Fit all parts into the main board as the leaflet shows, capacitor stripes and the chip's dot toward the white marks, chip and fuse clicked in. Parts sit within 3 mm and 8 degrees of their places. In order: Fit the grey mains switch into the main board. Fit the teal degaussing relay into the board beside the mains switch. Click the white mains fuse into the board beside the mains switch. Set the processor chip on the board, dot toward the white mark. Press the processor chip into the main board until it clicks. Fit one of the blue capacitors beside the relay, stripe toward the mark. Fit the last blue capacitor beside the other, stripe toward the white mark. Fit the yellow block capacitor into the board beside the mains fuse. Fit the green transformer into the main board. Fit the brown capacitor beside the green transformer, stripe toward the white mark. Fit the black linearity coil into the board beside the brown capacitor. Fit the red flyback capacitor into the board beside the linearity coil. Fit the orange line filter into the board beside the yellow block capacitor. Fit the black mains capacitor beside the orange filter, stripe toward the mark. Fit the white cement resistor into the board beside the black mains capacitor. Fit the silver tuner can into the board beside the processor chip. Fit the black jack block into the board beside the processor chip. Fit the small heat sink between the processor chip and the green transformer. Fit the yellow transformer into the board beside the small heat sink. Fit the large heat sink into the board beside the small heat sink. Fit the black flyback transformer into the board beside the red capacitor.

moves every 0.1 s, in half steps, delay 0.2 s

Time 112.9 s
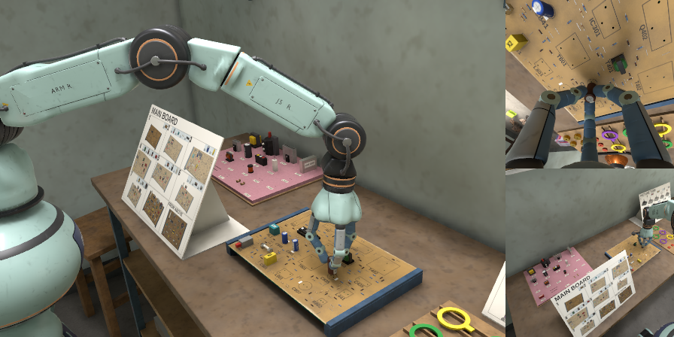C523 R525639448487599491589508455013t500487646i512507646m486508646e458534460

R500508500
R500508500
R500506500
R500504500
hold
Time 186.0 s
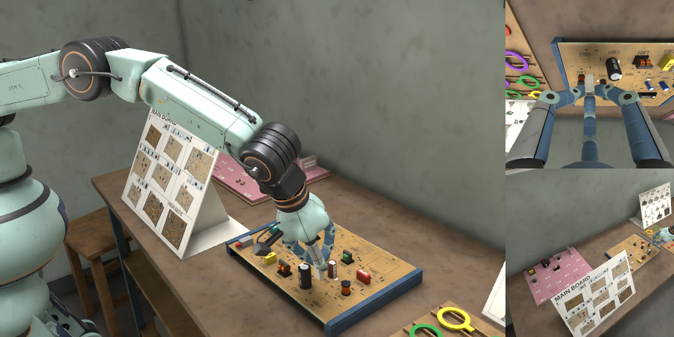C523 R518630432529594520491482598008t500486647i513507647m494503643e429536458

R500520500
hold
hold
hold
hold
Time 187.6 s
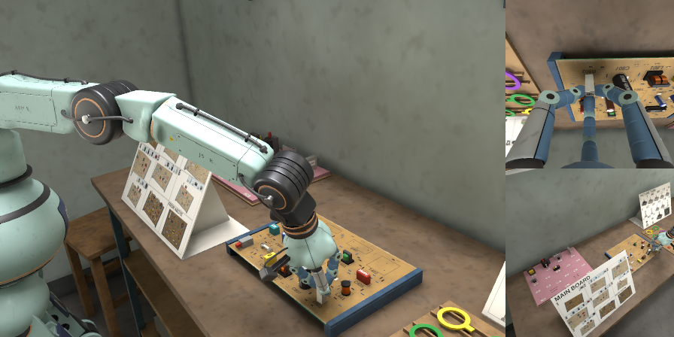C523 R519640430523595521492481598008t500486647i513507647m494503643e430556456

hold
R500500500
hold
hold
hold
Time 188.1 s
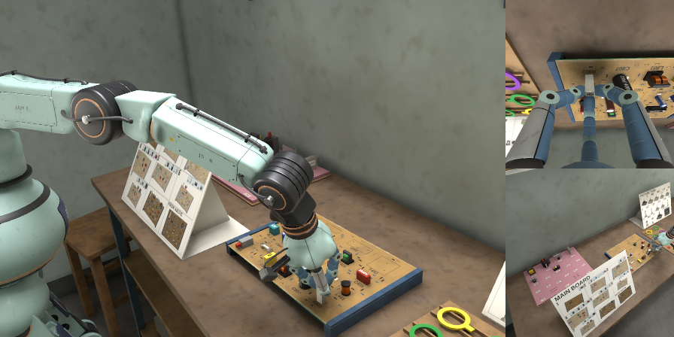C523 R519640430523595521492481598008t500486647i513507647m494503643e430556456

Rt500506497i495493497m500499500
R500502500t500502499i498497499
R500504500t500499500i501500500m499500500
Rt500497500i503501500m497502500
Rt500495500i504502500m496503500
Rt500489500i509505500m488507502
Rt500491500i507504500m488507503
Rt500495500m490506503
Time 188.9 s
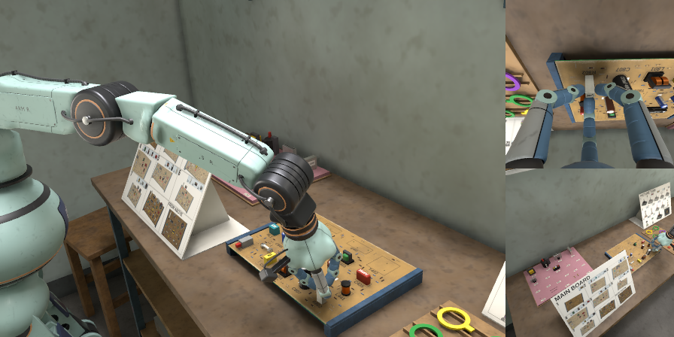C523 R519641430523595521492481598016t500482647i516509647m491505643e430556456

Rm494504502
hold
hold
Rm499501500
R500498500
R501480503500502500500
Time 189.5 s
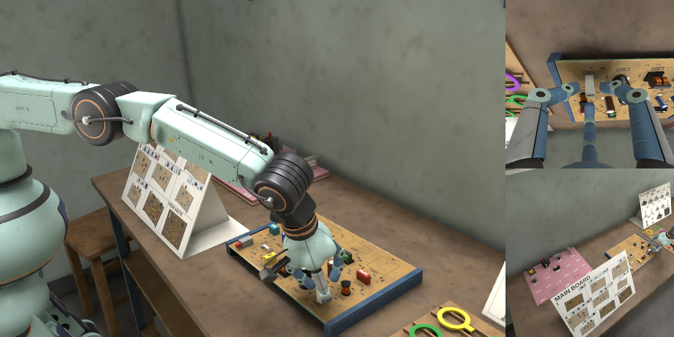C523 R519641430523595521492481598034t500475647i522513647m479512647e430556456

R501460507500504500500
R502460541501508503500
R501474579503514504500
R502486599505518503500
R503492606505520503500
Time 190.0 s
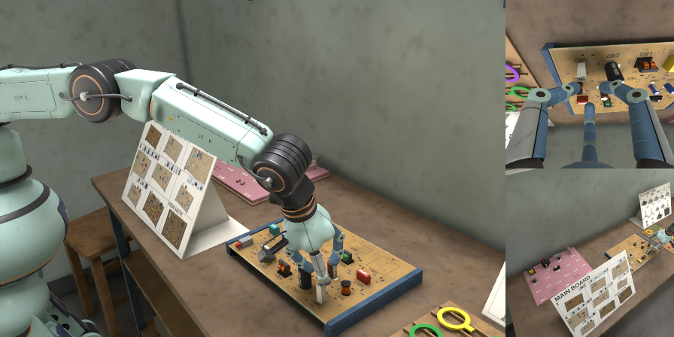C523 R519634437524595520497480598035t500475647i522513647m478512646e431546458

R503496611504522504500
R503498611506522505500
R502498608507520504500
R503500611505520503500
R503500609505520503500
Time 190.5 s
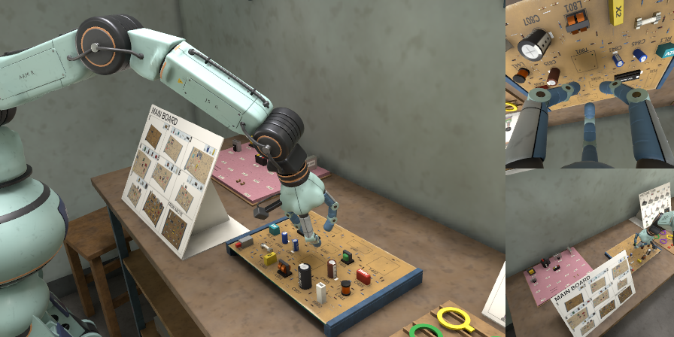C523 R520632466525595520517476596035t500475647i522513647m478512646e433529474

R503500609507520504500
R502498608507520504500
R502500608504520504500
R503500609504520504500
R504500612505520503500
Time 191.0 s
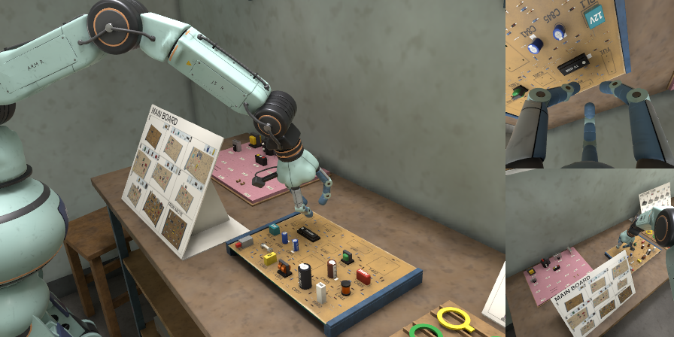C523 R521632496526595520536472589035t500475647i522513647m478512646e433523490

R503500611507520504500
R502500608507520504500
R503500609505520503500
R503500611506520501500
R502500608508522502500
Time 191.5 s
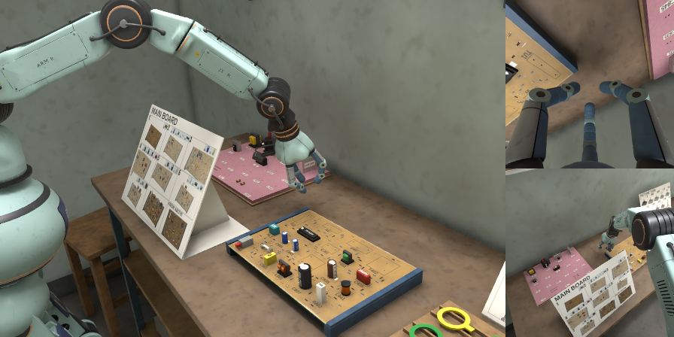C523 R521632526526595519553469579035t500475647i522513647m478512646e433523506

R503500609507522504500
R503500609505520503500
R503502609505520503500
R502504608507520504500
R503504606508520502500
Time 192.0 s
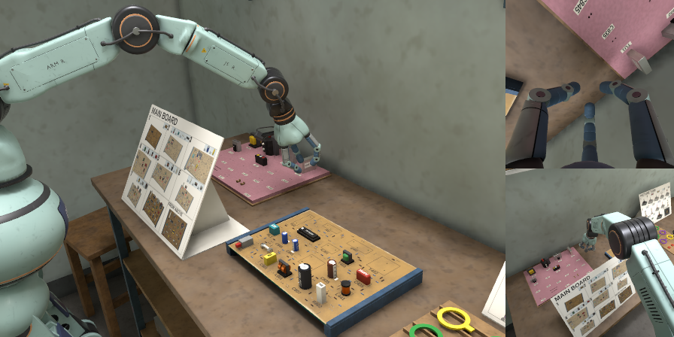C523 R522632556528594518568467565035t500475647i522513647m478512646e432528522

R502508599506518501500
R502514581504514500500
R502522550504510502500
R502526519
R503520504
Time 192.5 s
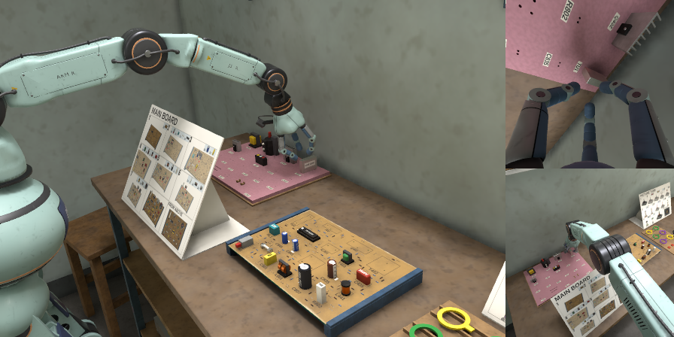C523 R523635581529594518579466552035t500475647i522513647m478512646e431543536

R502508501501500498500
hold
hold
hold
R498514499t500511500i490494500m509495500
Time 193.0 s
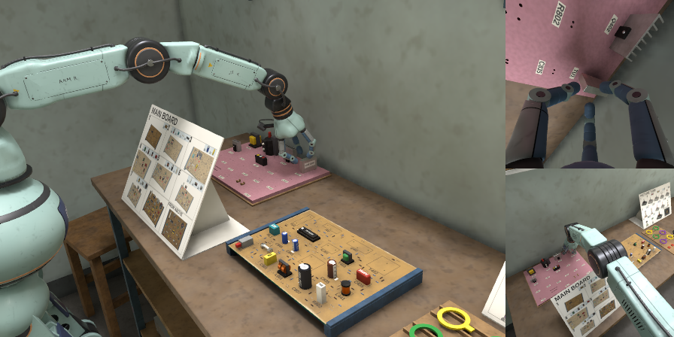C523 R523638582529594518579466550035t500475647i522513647m478512646e431548537

R498528499t500512500i489494500m510494500
R500530500t500509500i492496499m508496500
R500522500t500504498i493496497m506497498
R500512500t500506497i490495495m509495495
R500506500t500507497i489494495m510494495
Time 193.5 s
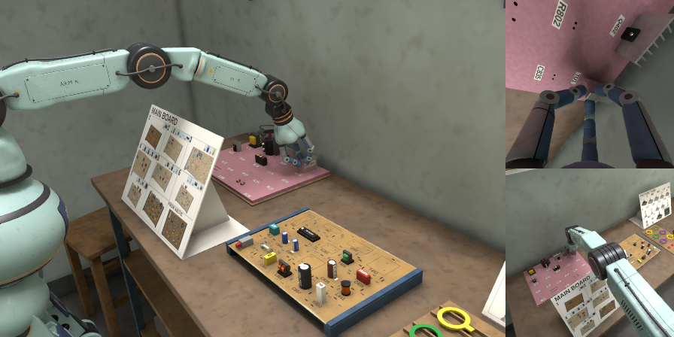C523 R523643582529594518579466550016t500486647i514508647m486508647e431551537

Ri490495495m510495495
Rt500504498
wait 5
R500482496
R499460488
R494448459m510497495
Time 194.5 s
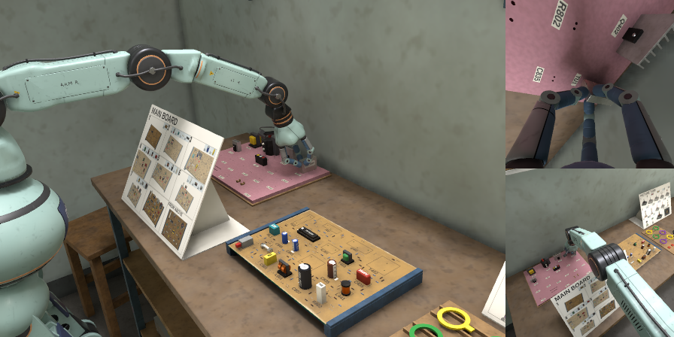C523 R523644582529594518579466550011t500489645i513506646m487506646e431553537

R488450425i490497495
R486462403
R486476394
R484486389
R484492389499498502500
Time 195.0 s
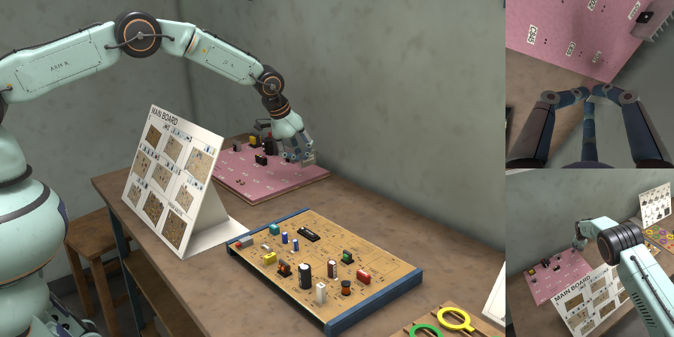C523 R520632565529594519579465550011t500489645i513506646m487506646e431532530

R485498387
R487500388500500500500
R486500390500500500500
R484502389
R483504391
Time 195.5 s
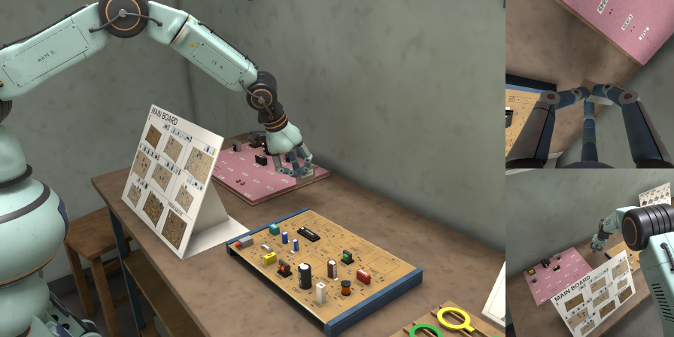C523 R516631535529594519579465551011t500489645i513506646m487506646e430518514

R485506392
R488508402500498500500
R488514420
R493524452
R497528483
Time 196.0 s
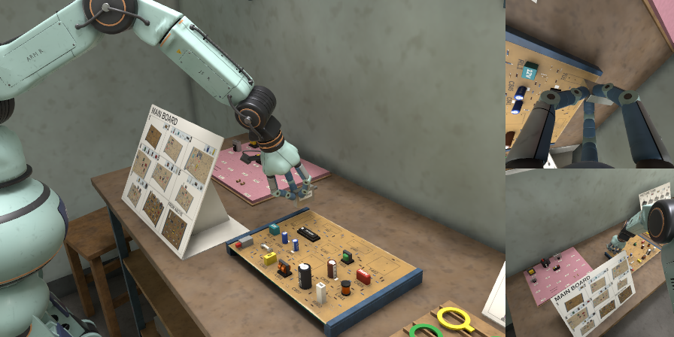C523 R512632506529594520578465552011t500489645i513506646m487506646e430514499

R501518498
hold
R500500500
hold
hold
hold
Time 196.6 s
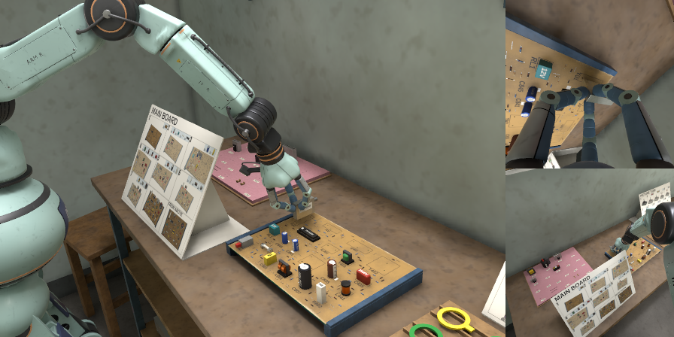C523 R512637502529594520578465552011t500489645i513506646m487506646e431517496

R497504501498500499500i489497495m511498495
R497508501
R497510501
R498508499
R500506500i489498495
R500506500
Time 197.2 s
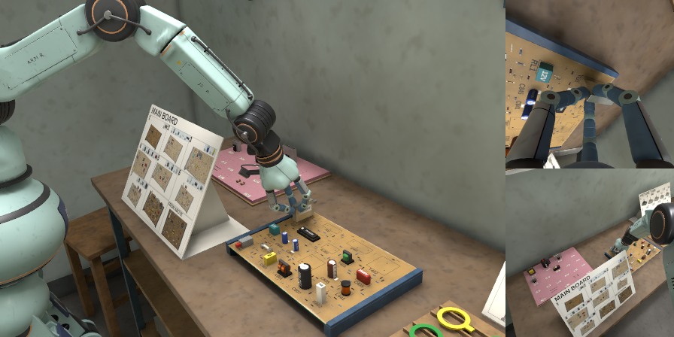C523 R511638502529594519578465552011t500489645i513506646m487507646e431517496

R500508500
R500508500
Rt500503499
R500502500
hold
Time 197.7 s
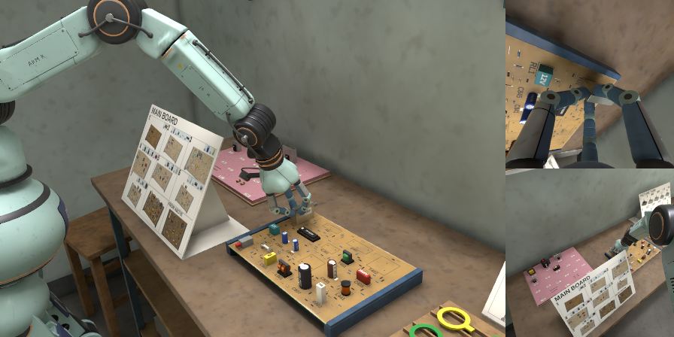C523 R511640502529594519578465552011t500489645i513507646m487507646e432519496

hold
Rt500502499i492498497m507498497
Rt500501500i498499499m502499499
Rt500499500i501501500m499501500
Rt500496500i503502500m497502500
Rt500493500i505503500m496503500
Rt500479501i516510500m484510500
Rt500474501i523514500m477514500
Rt500476501m481511500
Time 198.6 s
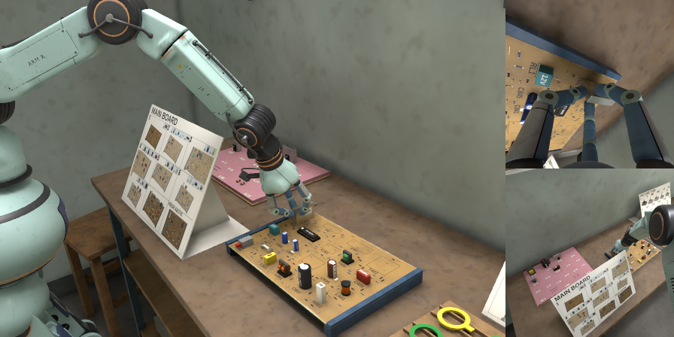C523 R511640502529594519578465552018t500486645i516508646m484509646e432519496

Ri512507500
hold
Rt500497500
hold
Rt500499500
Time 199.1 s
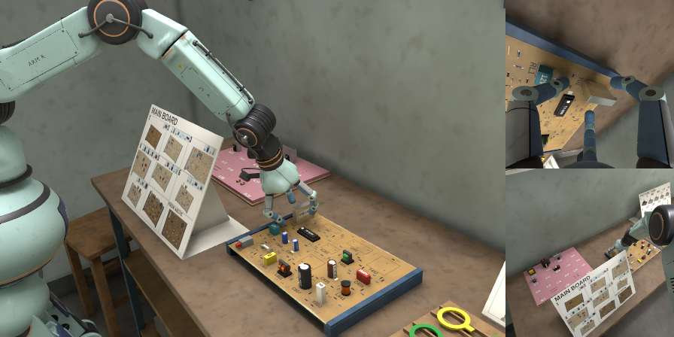C523 R511640502529594519578465552072t500456646i538522646m462522646e432519496

hold
R500496500
R499478502497498501500
R496464512498496499500
R494468544496488498500
R488480577495480497500
R487488597493476496500
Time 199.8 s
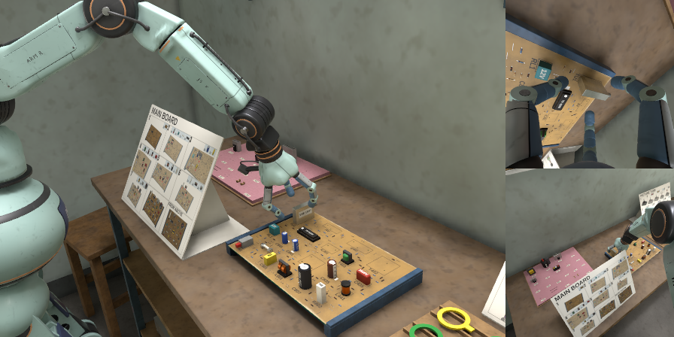C523 R511635504529594519577465554072t500456646i538522646m462522646e431516497

R485494602491474496500
R485496602492474494500
R485498602492474494500
R484500604493474496500
R485500602493474496500
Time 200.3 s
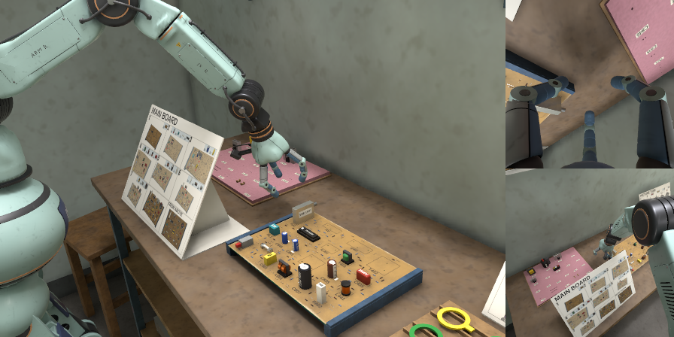C523 R507633531529594518560467573072t500456646i538522646m462522646e428512510

R484500604492474494500
R484500604492474494500
R484500604494474495500
R486500600494474495500
R486500600491474496500
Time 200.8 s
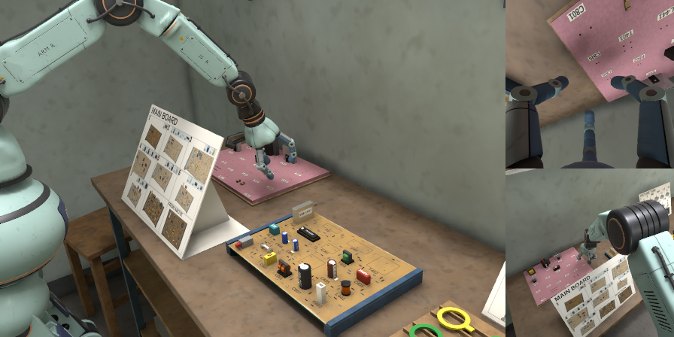C523 R503633559529594518538471588072t500456646i538522646m462522646e425513525

R485500602491476496500
R484502604494474495500
R485504602494474495500
R486506600494474495500
R485510597494476495500
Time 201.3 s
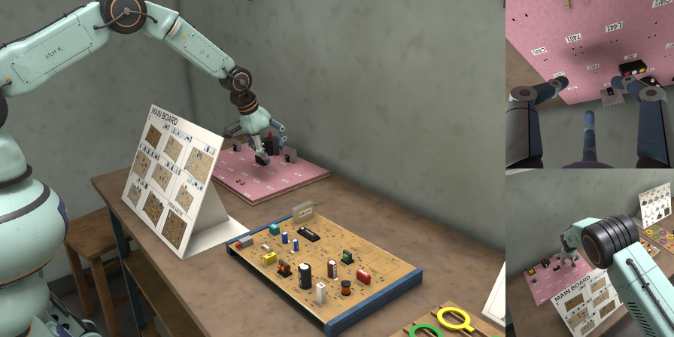C523 R498633587529594518514477596072t500456646i538522646m462522646e421519540

R486518585494478495500
R491524567496482496500
R496528534496490498500
R499526511
R500514500
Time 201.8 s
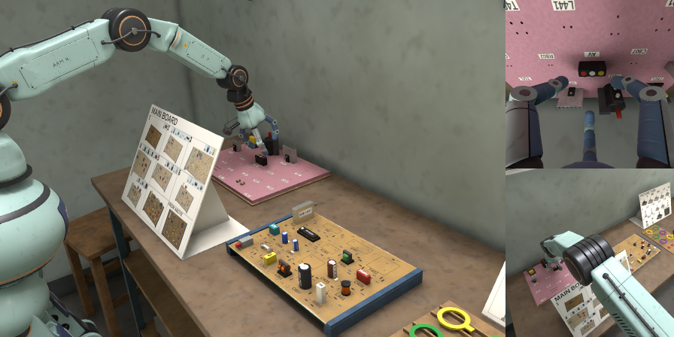C523 R495638609529594518494483598072t500456646i538522646m462522646e418531552

hold
R501500498
hold
hold
R500502500t500501500i499499500m501500500
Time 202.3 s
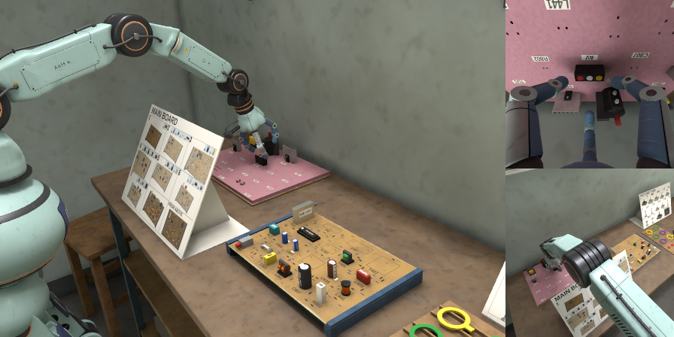C523 R495640609529594518494483598072t500456646i538522646m462522646e419535553

R500512500500498500500t500512500i490494500m510494500
R500524500
R501524498t500502500i498499500m502499500
R500520500t500505499i493496498m507496498
Rt500507498i490493497m509495497
Ri490494497
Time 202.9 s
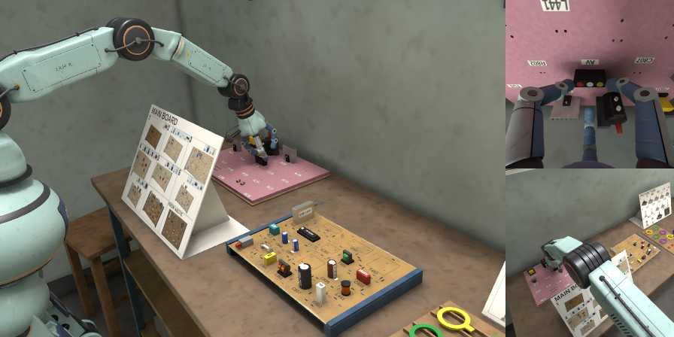C523 R495644609529594518493483598055t500465647i531518647m470517646e419537553

Ri492493498m506497499
Rt500507499
hold
Rt500507498i494492498
hold
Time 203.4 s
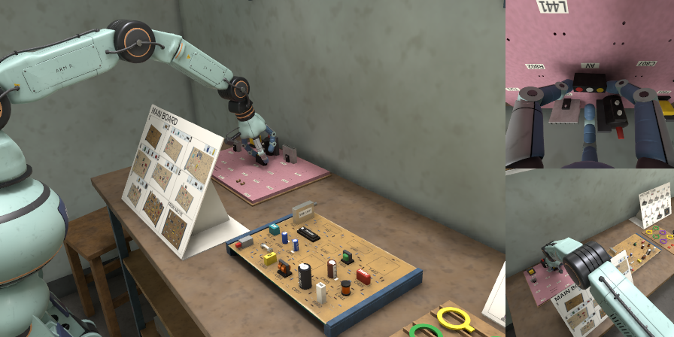C523 R495645609529594518493483598046t500466646i528519646m478513644e419538553

hold
hold
R501480498
R503456495
R508432475i494491498
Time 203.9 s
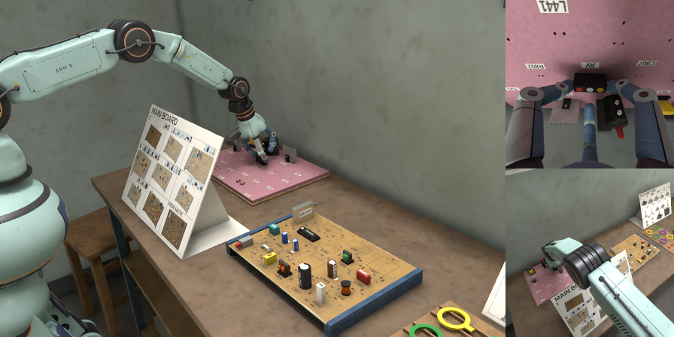C523 R495645609529594518493483598045t500466646i528519646m479512644e419538553

R515422452
R523430427
R530452410
R534470401500498500500
R538480398i494490497
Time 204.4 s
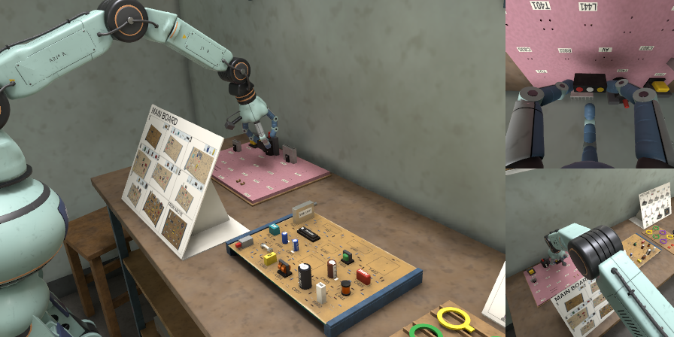C523 R499629599529594518493483598046t500466646i528519646m479512644e419523546

R537488395
R536496393
R537498395
R537500395
R535500394
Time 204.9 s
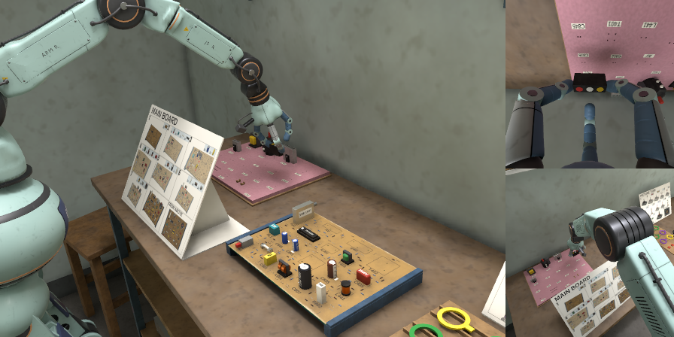C523 R508624571529594519492482598046t500466646i528518646m479512644e424516531

R535500394
R538500394498498499500
R538500394
R537502395
R537502395
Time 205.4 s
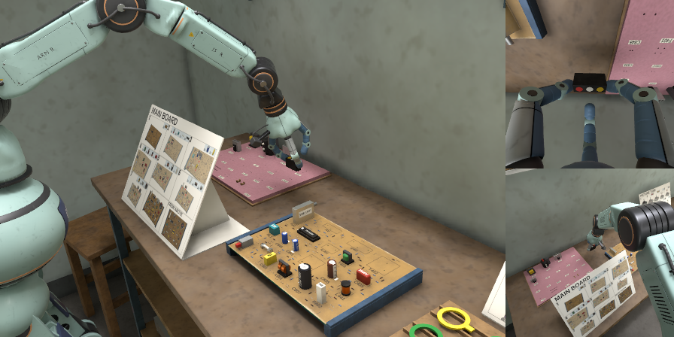C523 R518624542529594519492483598046t500466646i528518646m479512644e429516516

R537506395
R535510394
R534518396
R534528401
R528544422501498498500
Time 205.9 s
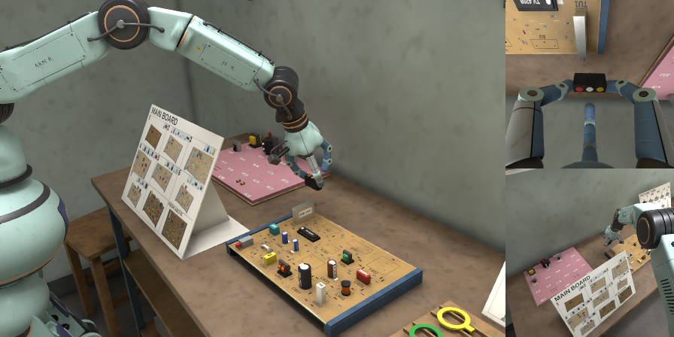C523 R528625514529594519491483598046t500466646i528518646m479512644e434524501

R521554445
R511548470
R503536490
R500520500
Ri495490497
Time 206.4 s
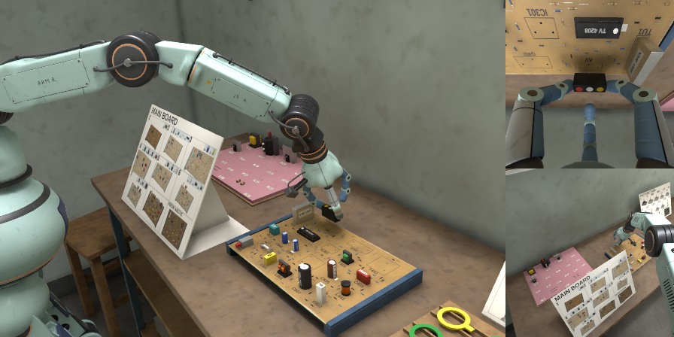C523 R535636495528594520490482598046t500466646i528518646m479512644e438540491

hold
hold
hold
R502502501499500502500
R504506502498500504500
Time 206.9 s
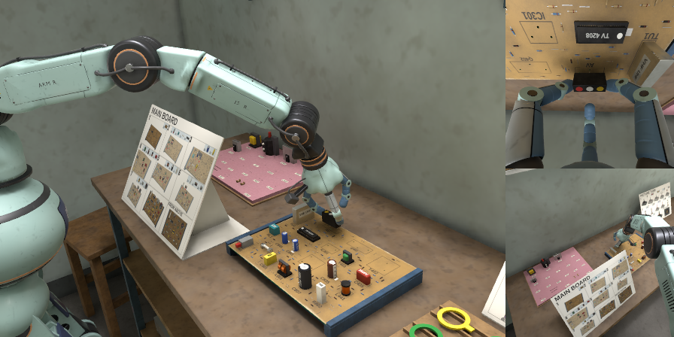C523 R535639495529594520490482598046t500466646i529517646m479512644e438542491

R503510504498500504500
R502510501
R500510500499500502500
R500506500
R500506500
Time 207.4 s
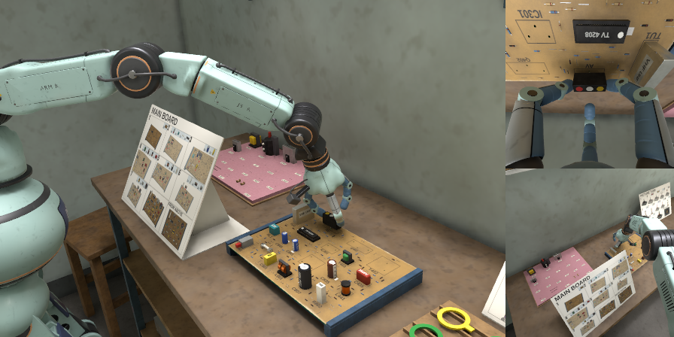C523 R535641495527594519491483598046t500466646i530517646m479512644e439545491

R500508500
R500508500
R500506500
hold
hold
